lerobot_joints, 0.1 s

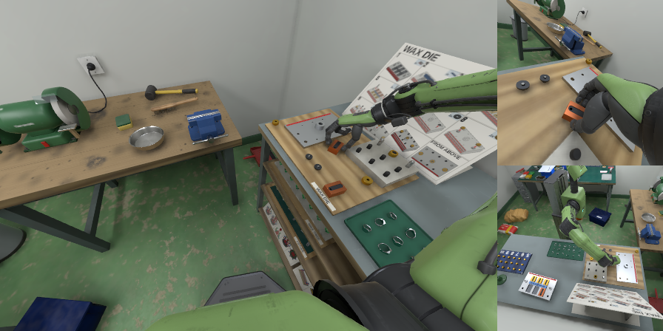R joints -39 126 83 44 103, 512 -393 33, -9 13 -99, 77 63 1, 37, tips 16 21 124, 24 74 125, 7 74 125, -10 40 66. Torso joints 540. Base. Camera 126 -12 441, 63 -10 -77, -15 -99 0
{"j1.pos": -39.4, "j2.pos": 126.1, "j3.pos": 82.9, "j4.pos": 44.0, "j5.pos": 103.2, "grip.pos": 39, "thumb_x.pos": 15.6, "thumb_y.pos": 21.5, "thumb_z.pos": 123.9, "index_x.pos": 23.9, "index_y.pos": 73.9, "index_z.pos": 125.2, "middle_x.pos": 6.7, "middle_y.pos": 73.6, "middle_z.pos": 125.2, "ring_x.pos": -10.0, "ring_y.pos": 40.2, "ring_z.pos": 66.3, "t1.pos": 539.8, "forward.pos": 0.0, "left.pos": 0.0, "turn_left.pos": 0.0}

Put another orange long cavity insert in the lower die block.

{"j1.pos": -39.5, "j2.pos": 126.2, "j3.pos": 82.8, "j4.pos": 43.9, "j5.pos": 103.2, "grip.pos": 40, "thumb_x.pos": 15.0, "thumb_y.pos": 20.0, "thumb_z.pos": 124.0, "index_x.pos": 23.8, "index_y.pos": 73.9, "index_z.pos": 125.1, "middle_x.pos": 6.8, "middle_y.pos": 73.7, "middle_z.pos": 125.1, "ring_x.pos": -10.0, "ring_y.pos": 40.2, "ring_z.pos": 66.6, "t1.pos": 539.1, "forward.pos": 0.0, "left.pos": 0.0, "turn_left.pos": 0.0}
